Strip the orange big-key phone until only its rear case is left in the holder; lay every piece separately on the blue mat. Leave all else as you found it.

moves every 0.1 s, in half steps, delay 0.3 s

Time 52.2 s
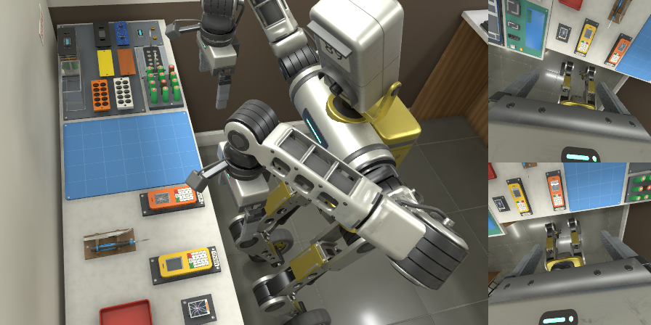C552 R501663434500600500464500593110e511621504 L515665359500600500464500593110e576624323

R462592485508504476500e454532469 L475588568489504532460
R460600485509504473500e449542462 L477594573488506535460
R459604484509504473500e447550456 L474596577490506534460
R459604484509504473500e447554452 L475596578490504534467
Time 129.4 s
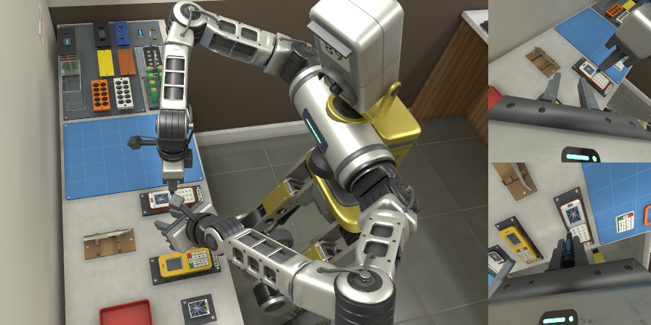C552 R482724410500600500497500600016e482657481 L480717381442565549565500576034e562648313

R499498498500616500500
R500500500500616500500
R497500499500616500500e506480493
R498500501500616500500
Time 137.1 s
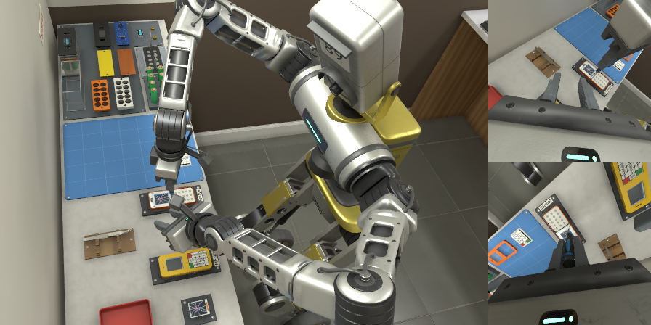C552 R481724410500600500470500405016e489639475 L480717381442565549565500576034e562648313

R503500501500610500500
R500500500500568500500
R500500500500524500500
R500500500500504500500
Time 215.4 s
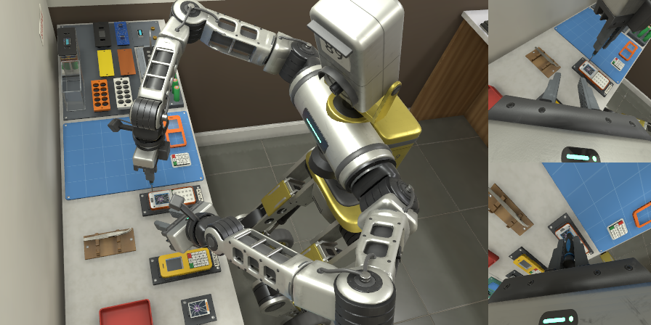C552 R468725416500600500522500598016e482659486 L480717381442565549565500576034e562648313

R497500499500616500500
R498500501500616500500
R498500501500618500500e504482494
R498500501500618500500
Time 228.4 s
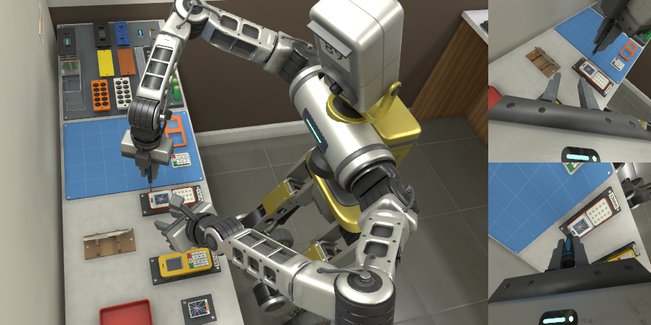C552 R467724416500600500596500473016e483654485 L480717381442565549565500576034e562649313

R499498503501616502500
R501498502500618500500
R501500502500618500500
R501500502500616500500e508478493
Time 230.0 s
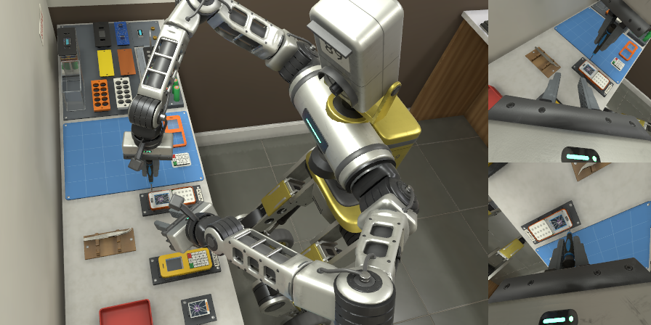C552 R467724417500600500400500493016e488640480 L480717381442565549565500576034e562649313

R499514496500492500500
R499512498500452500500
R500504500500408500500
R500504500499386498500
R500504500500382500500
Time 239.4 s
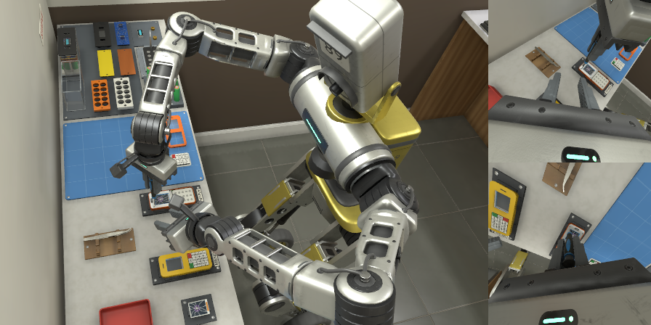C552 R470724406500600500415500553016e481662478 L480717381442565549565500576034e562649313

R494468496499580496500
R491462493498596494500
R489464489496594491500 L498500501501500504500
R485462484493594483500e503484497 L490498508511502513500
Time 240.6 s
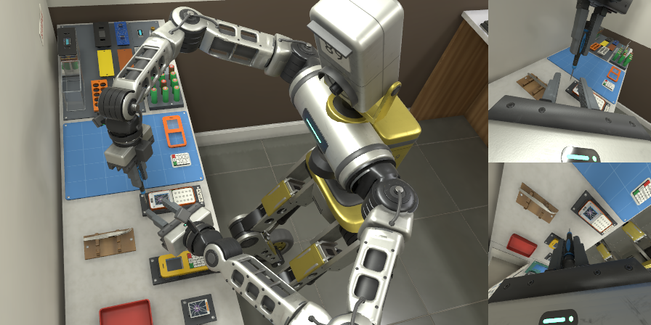C552 R464709400516597485544507590016e482658476 L474714388430528565568499573034e565678306

L455498543508502510500
L461502539
L475502525
L489500511
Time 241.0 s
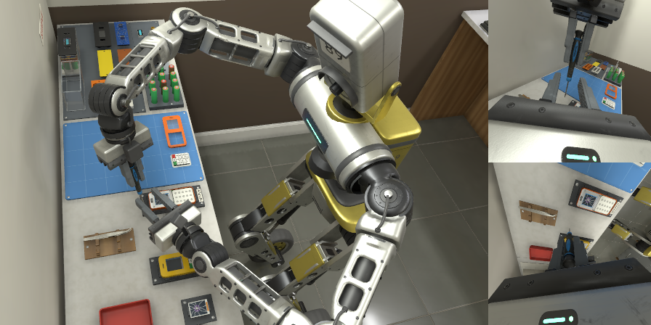C552 R462708399520596481570500571016e482657475 L465713396429504570570500571034e561701313

L496500501500498500500
hold
hold
hold
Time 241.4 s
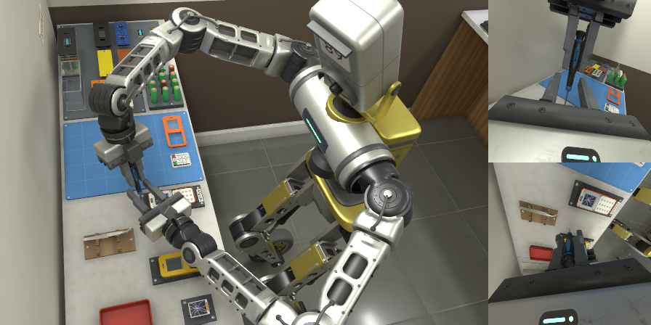C552 R462708399520596481570500572016e482657475 L462713399428503570570500572034e557702316

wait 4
L500500500500500500466
hold
hold
hold
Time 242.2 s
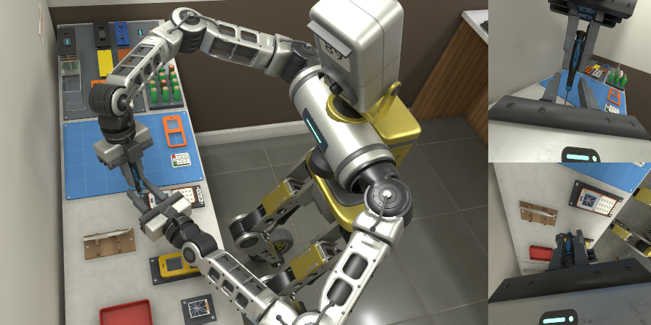C552 R462708399520596481570500572016e482657475 L462713399428503570570500572034e557703316

L500500500
hold
R500500500500500500518
hold
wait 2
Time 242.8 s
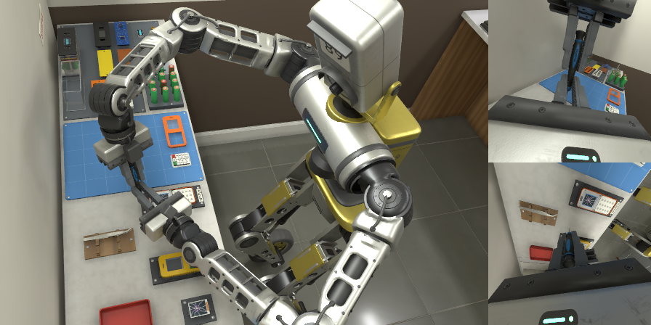C552 R462708399520596481570500572016e482657475 L462713399428503570570500572010e557703316

R497488503
R493460509e507474502
R486436520501504502500
R486424536506512504500
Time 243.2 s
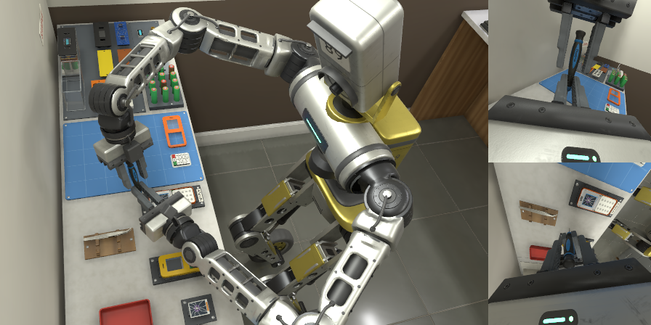C552 R462708399520596481570500572034e482657475 L462713399428503570570500572010e557703316

R491450555511524506500
R504502578520540512500
R516552590525550514500 L495508493499494492500
R519578587525552514500 L494514490497486480500
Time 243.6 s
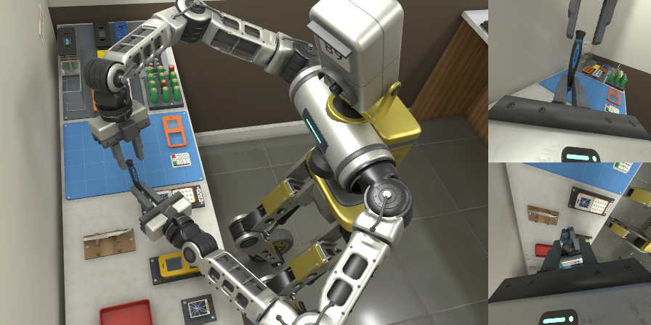C552 R460694406515597483576500565035e485649480 L462713400429502570570501571010e557703316

R514590570520544512479 L489524483491478467500e504516505
R511598545514530508500 L486532475489470455500e495514510
R506594521508516503500 L486536469489464449500e482504514
R504576505 L488540468487462445500
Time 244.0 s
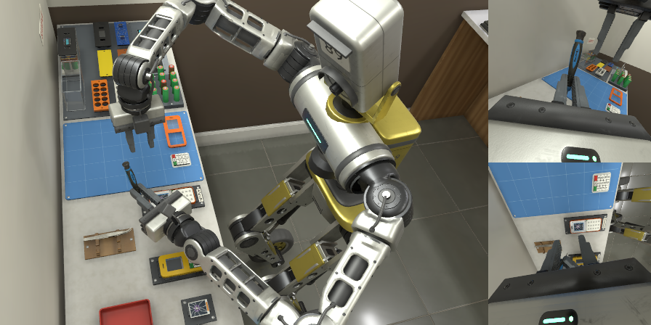C552 R463706423503600495593499537034e486648492 L461715398425512565565495576010e558705316

R502550499 L490538469485460446500
R502522499 L492538469485460444500
R500506500 L494538468487462443500
L496538467487462443500
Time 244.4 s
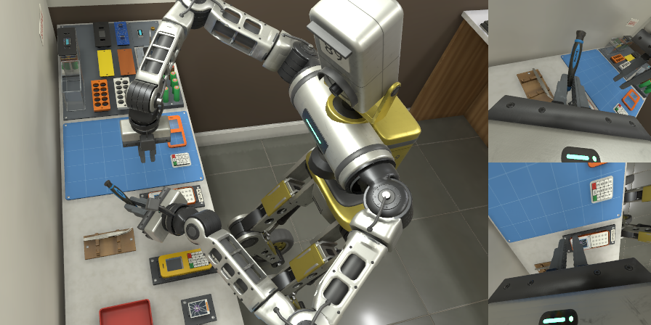C552 R464725427500600500596500527013e485655495 L458724391423551538534483592010e552704320

L497536469485462446500
L499534470485462446500
L502534471486464447500
L501538476489468455500
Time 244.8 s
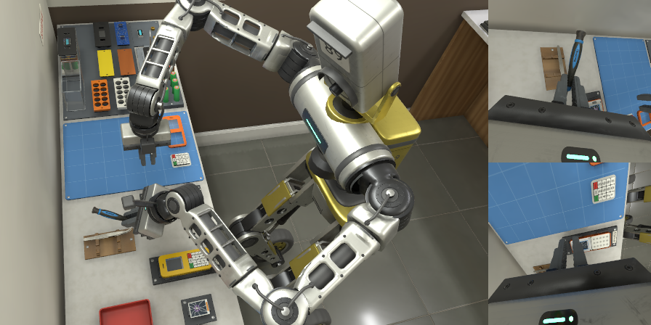C552 R464726427500600500596500527013e485655494 L457732384444582511499486599010e539697329

L502542484492478469500
L501546491496490484500
L501542497
L499532498
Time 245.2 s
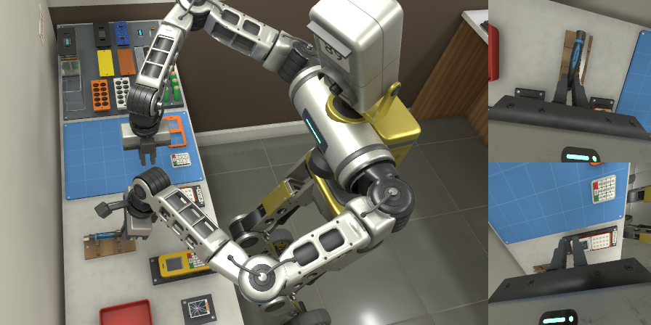C552 R464726427500600500596500527013e485655494 L457740380473596494474499597010e530693341

L500520500
L500510500
L500502500500500500516
hold
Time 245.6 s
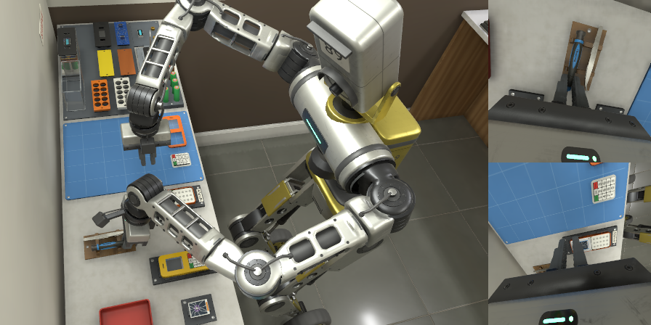C552 R464725427500600500596500527013e485655494 L457747379475597493473500596010e530695342

hold
hold
hold
hold
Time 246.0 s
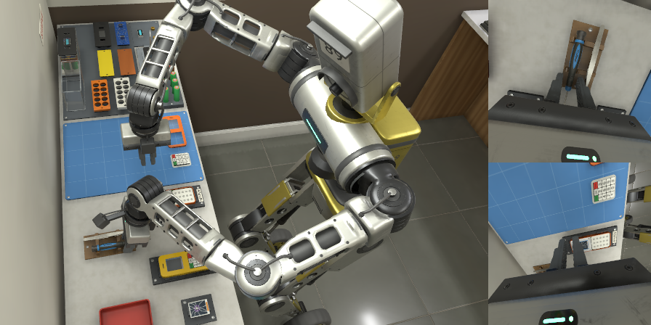C552 R464726427500600500596500527013e485655494 L457747379475597493473500596026e530696342

L500472500
L508444503499500503514
L539442513497500510500e513490472
L571458524495500515500e528506457
L594478532495500519500e536516454
R501504497 L602492538493500522500e533520464
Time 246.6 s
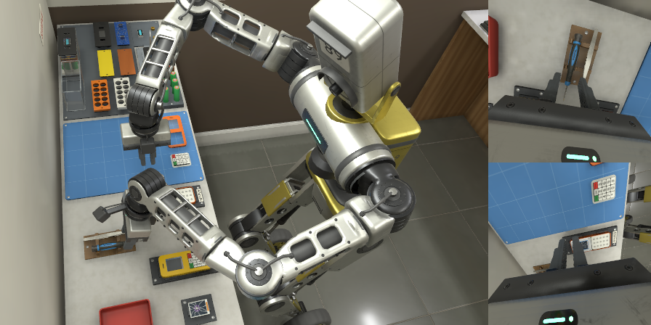C552 R464726427500600500596500527013e485655494 L459740380473596493473500596040e530693341

R504520483 L599502550492500529500
R507540469 L585506566490500534500e497512510
R512556459 L563512585488498541500e462484545
R513562456e489522449 L539514601487500544500e435460581
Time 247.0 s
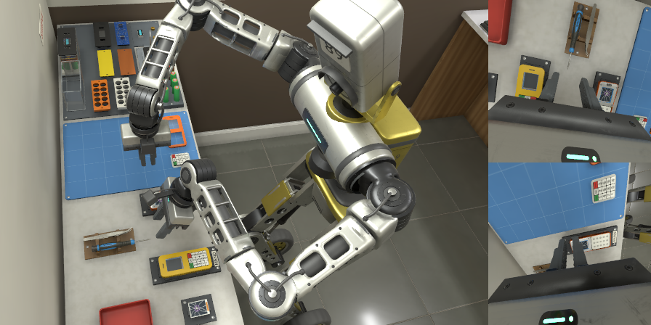C552 R464727425500600500596500527013e484656493 L481735388455589488473500596040e537697331

R511556468 L517518600490500536500e432456608
R505544481 L502522589493500526500e444456610
R502526493 L494528562e466470584
L491530533500500504500e483480550
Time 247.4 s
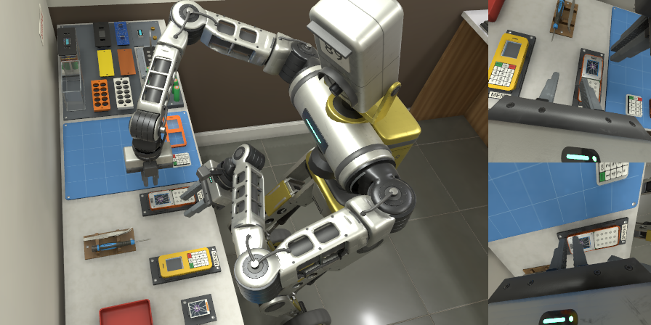C552 R467738418500600500596500527013e482659485 L491738405433572481474500596040e530693341

R500500500 L496526512e492486524
L499520503e496490512
hold
L500510500
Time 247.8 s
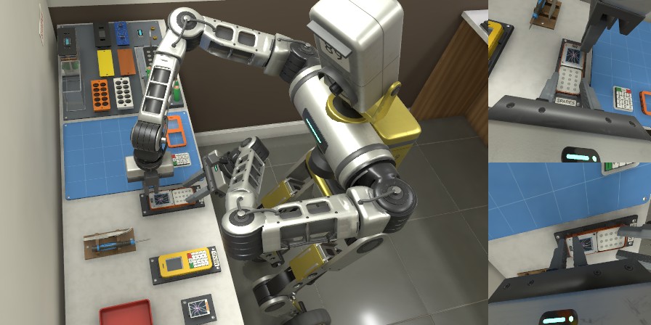C552 R467743416500600500596500527013e481662482 L490744417427565479473500596040e522687359

hold
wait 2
R498508501
R498516501
R498518501
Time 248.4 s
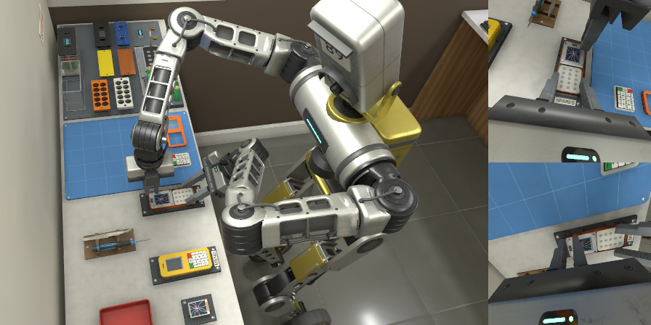C552 R467743416500600500596500527013e481662482 L490744417426564479473500596040e521685361

R498512501
hold
R500502500500500500487
hold
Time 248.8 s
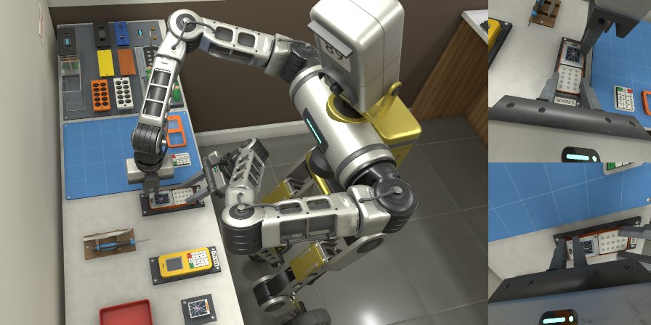C552 R467745416500600500596500527013e481663482 L490744417426564479473500596040e521685361

hold
hold
hold
hold
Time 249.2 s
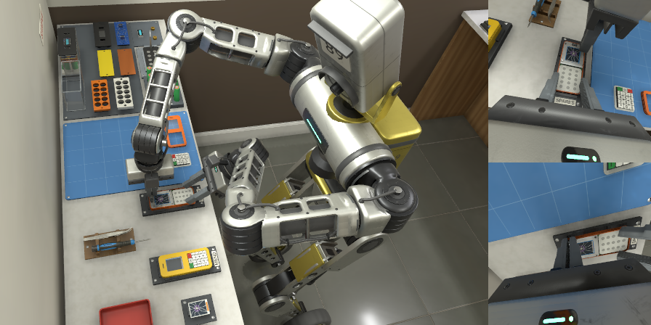C552 R467745416500600500596500527003e481663482 L490744417426564479473500596040e521685361

hold
R498498501
R497494499
R499492498
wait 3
R498502501
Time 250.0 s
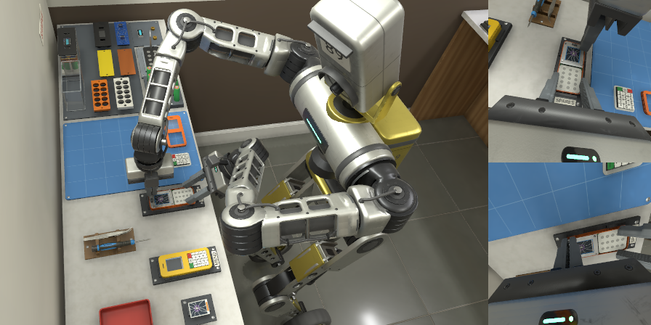C552 R467744416500600500596500527003e481663482 L490744417426564479473500596040e521685361

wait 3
R500488500
R498478507
R495486532
R492502561
R488514575
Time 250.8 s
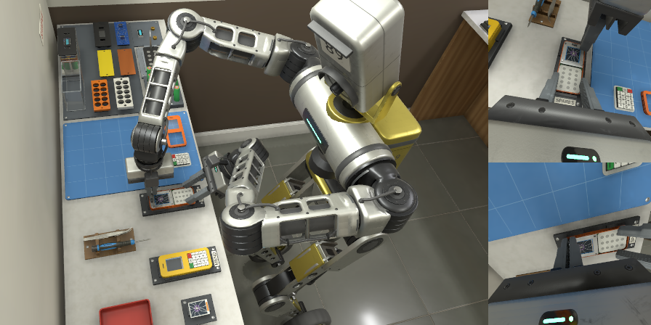C552 R467743416500600500596500527003e481662483 L490744417426564479473500596040e521685361

R488522569
R493528543502500499500
R498530516
R500520500
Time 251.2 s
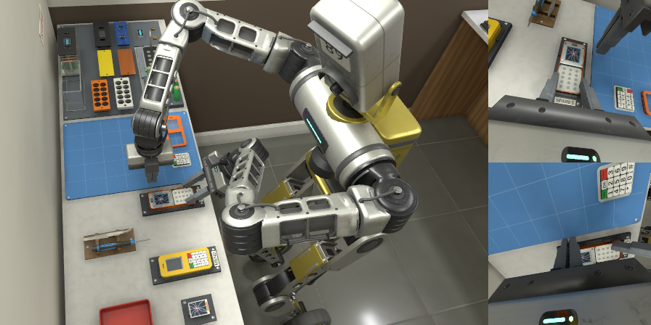C552 R465743429500600499596500527003e483663496 L490744417426564479473500596040e521685361

R499508498500500500510
hold
hold
hold
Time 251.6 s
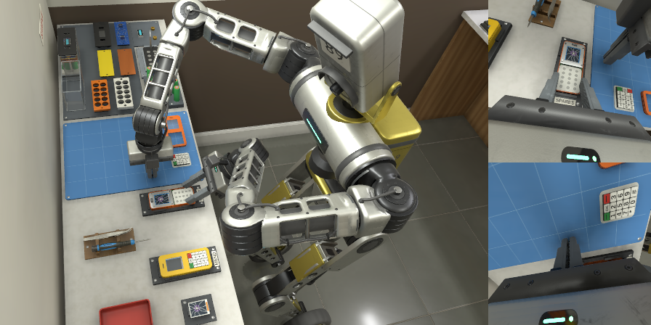C552 R465748433500600500596500527003e483665496 L490744417426564479473500596040e521685361

hold
hold
hold
hold
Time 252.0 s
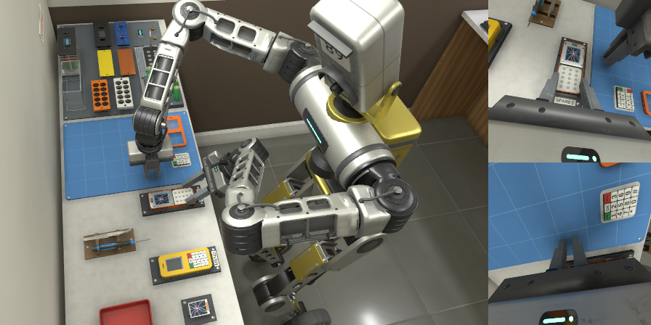C552 R465748433500600500596500527013e483665496 L490744417426564479473500596040e521685361

R509478490
R523458476
R545460455e499470470
R561480442e496476450
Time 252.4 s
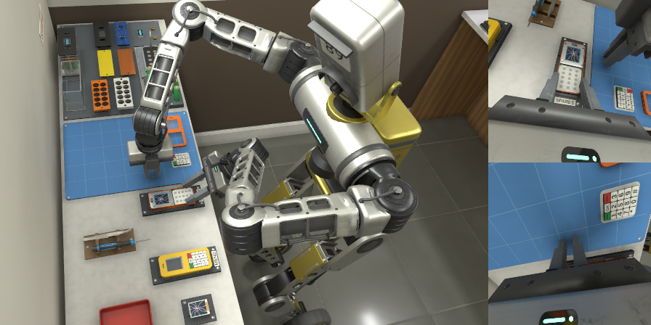C552 R465748433500600500596500527013e483665496 L490744417426564479473500596040e521685361

R553502449
R535516467
R516514485
hold
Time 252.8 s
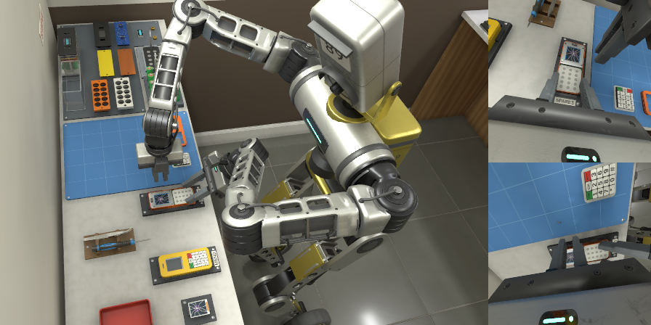C552 R474741424500600500596500527013e483659490 L490744417426564479473500596040e521685361

hold
hold
hold
hold
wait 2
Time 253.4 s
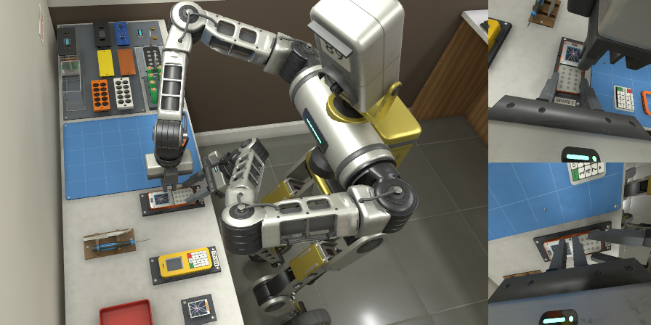C552 R478743420500600500596500527013e482660486 L490744417426564479473500596040e521685361

hold
hold
R500508500
R500516500
R500516500
R500510500
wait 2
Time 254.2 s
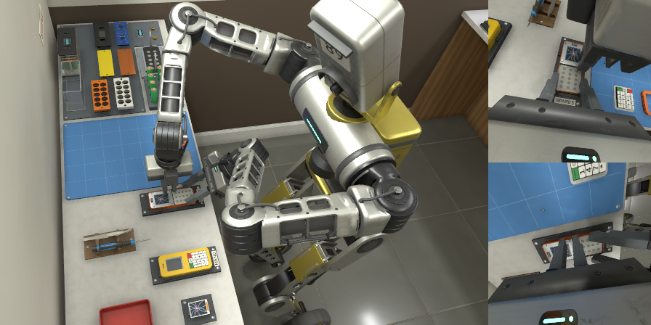C552 R478745420500600500596500527013e482661485 L490744417426564479473500596040e521685361

R500502500500500500487
hold
hold
hold
hold
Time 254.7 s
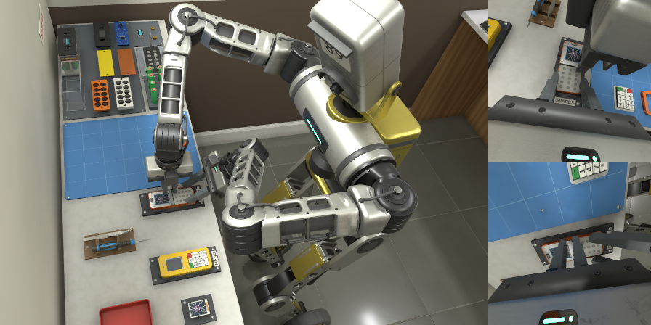C552 R478745420500600500596500527008e482661485 L490744417426564479473500596040e521685361

hold
R498500501
R498494501
R498492501
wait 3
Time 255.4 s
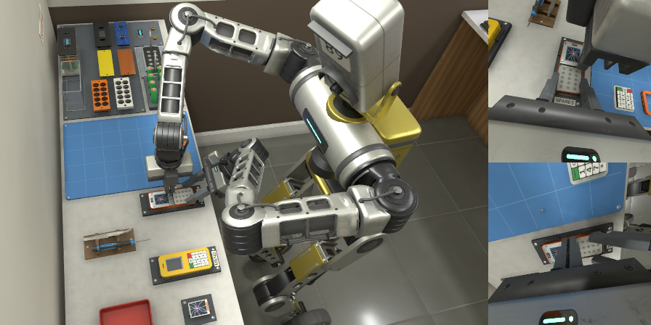C552 R478745420500600500596500527003e482661486 L490744417426564479473500596040e521685361

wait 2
R500488500
R498480505
R485486527
R469500553
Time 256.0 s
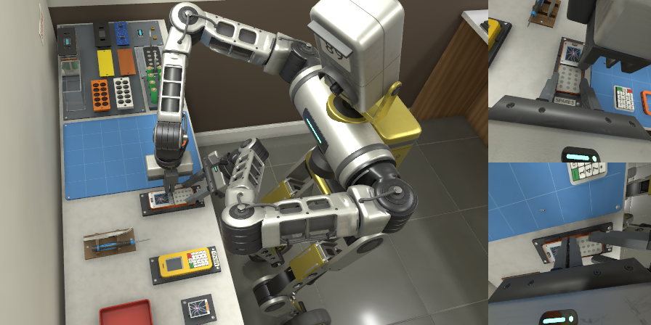C552 R478743420500600500596500527003e482660486 L490744417426564479473500596040e521685361

R463514566
R467522564
R481528540
R492530514
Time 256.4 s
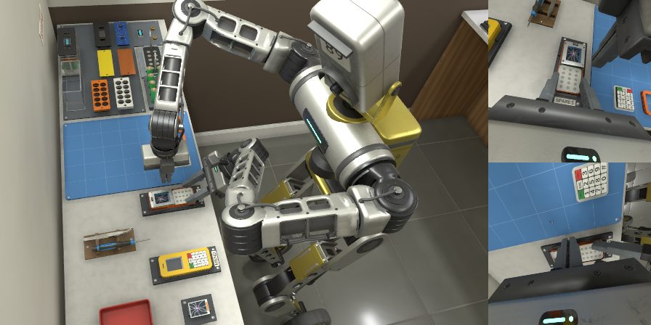C552 R474742427500600500596500527003e483660492 L490744417426564479473500596040e521685361

R498520501
R497506499500500500510
hold
R500500500
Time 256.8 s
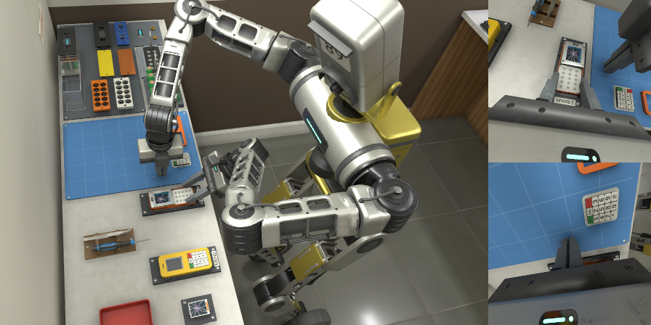C552 R471748435500600500596500527003e484663499 L490744417426564479473500596040e521685361

hold
hold
hold
R505480490e501484491
R510462475
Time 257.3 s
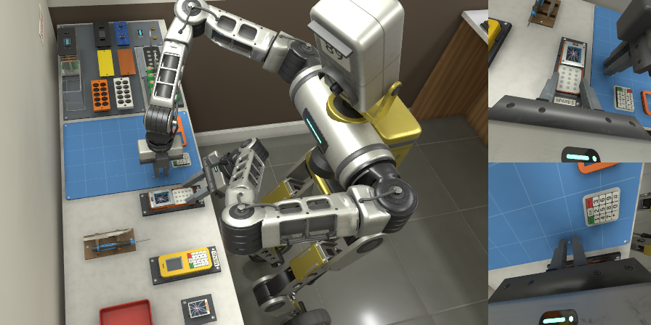C552 R471748434500600500596500527013e484664499 L490744417426564479473500596040e521685361

R521464445
R534480421
R538490410
R534496416
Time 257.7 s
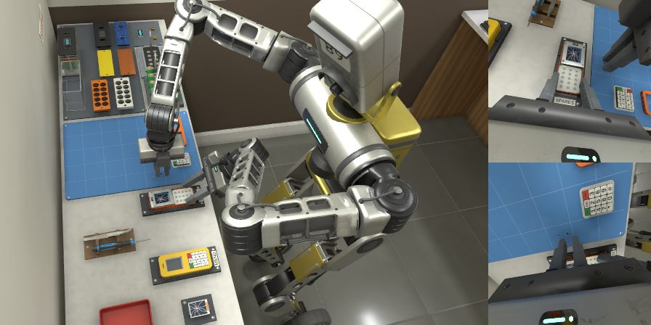C552 R472743431500600500596500527013e484661497 L490744417426564479473500596040e521685361

R526506439
R516518464e499504460
R507514484
hold
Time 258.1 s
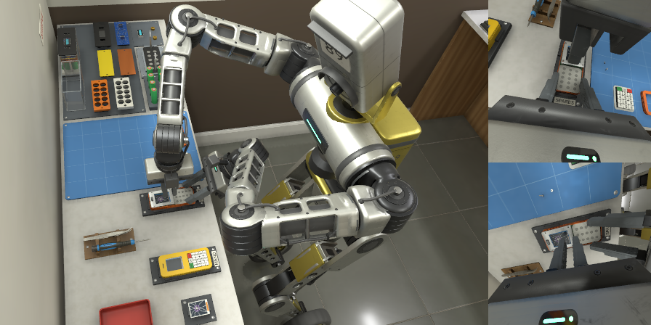C552 R480741412500600500596500527013e482660481 L490744417426564479473500596040e521685361

hold
hold
hold
hold
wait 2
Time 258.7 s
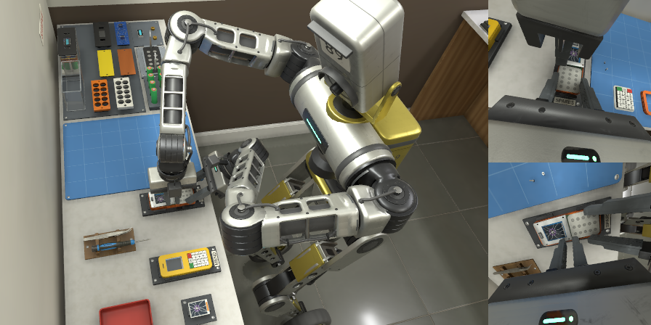C552 R481743409500600500596500527013e481660476 L490744417426564479473500596040e521685361

hold
R497510499
R496518500
R496516501
R498512501
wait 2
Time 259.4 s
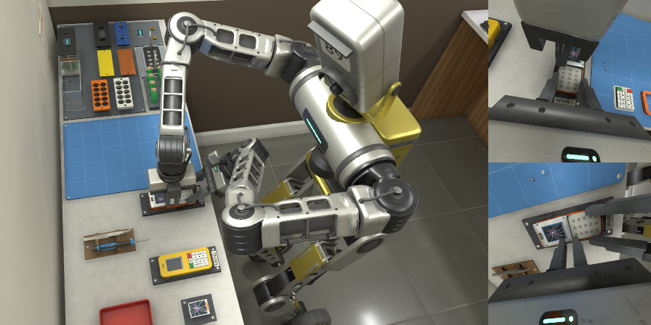C552 R481744409500600500596500527013e481661476 L490744417426564479473500596040e521685361

R500508500500500500487 L501510497500500496500
hold
hold
hold
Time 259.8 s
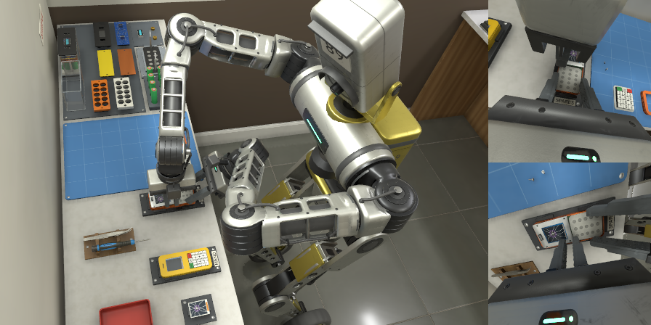C552 R481745409500600500596500527012e481662476 L490744417426564479473500596040e521685361

hold
hold
R501506502
R501500502
R501498502
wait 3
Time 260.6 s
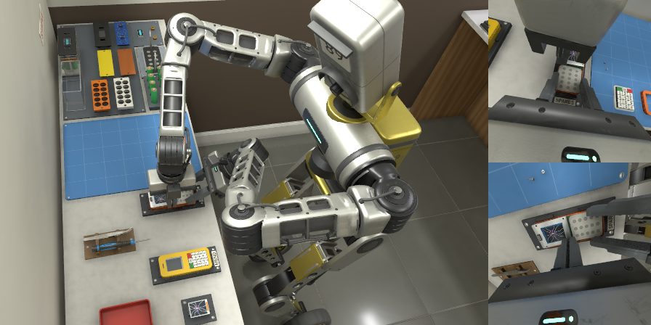C552 R481745409499600500596501527003e481662476 L490744417426564480473500596040e521685361

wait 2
R497490499
R497482503
R491484521
R482494541
